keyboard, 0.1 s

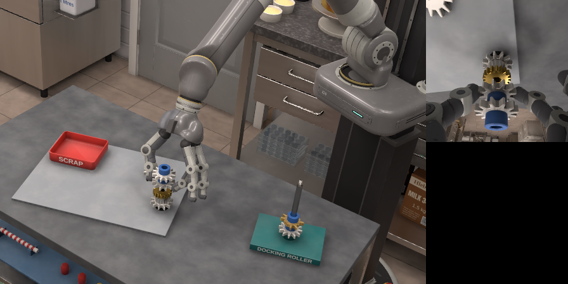R -17 1057 1340, -23 88 -41, 88 0 -48, 46, tips 0 -36 175, 30 95 176, 0 33 178, -30 95 176. Camera 1154, 6 57 82, 100 -10 0

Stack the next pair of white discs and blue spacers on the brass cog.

> f4 x14
